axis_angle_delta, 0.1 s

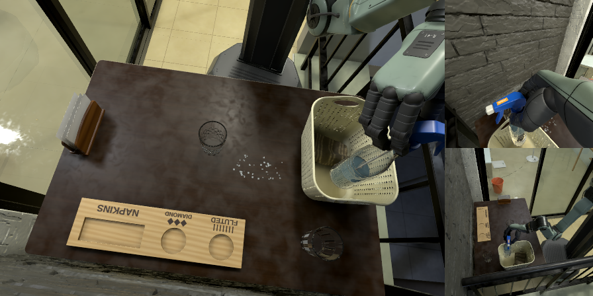R 672 314 1058, 40 45 -80, 75 -66 0, 27, tips 20 32 148, 27 78 150, 5 79 150, -16 73 145. Base. Camera 929 70 1401, -36 -7 -93, -35 93 6

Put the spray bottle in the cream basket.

position: -0.9 0.5 -4.7; rotation: 0.93 0.12 0.34 0.2; gripper: 1.3; thumb: 0.2 1.6 -0.4; index: 0.0 -0.9 -0.2; middle: 0.1 -0.5 -0.2
base: 0.0 0.0 0.0
